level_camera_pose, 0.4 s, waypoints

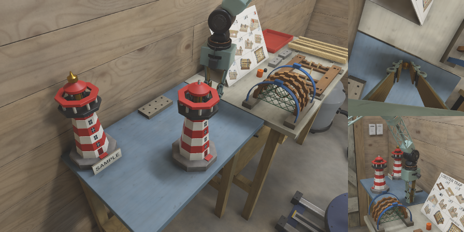R 172 636 895, 0 100 0, 90 0 -44, 27. Camera 664, 0 64 77, 100 0 0
R543659474500600500590500456027

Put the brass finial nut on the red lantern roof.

R542642471500600500592500462000
